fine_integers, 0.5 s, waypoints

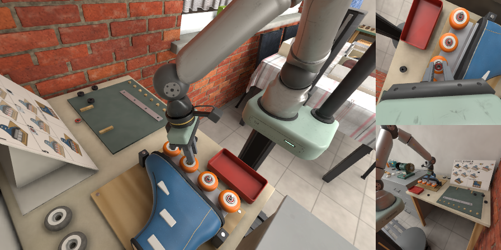R 484 -67 112, -16 31 -94, 88 47 0, 20. Base. Camera 761 102 526, -59 -43 -69, -69 71 14
48410,-6748,11177,-14538,-24166,-2682,2040,0,0,0

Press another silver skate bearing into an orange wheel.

48357,-6762,10287,-11532,-25566,-2147,30,0,21,0
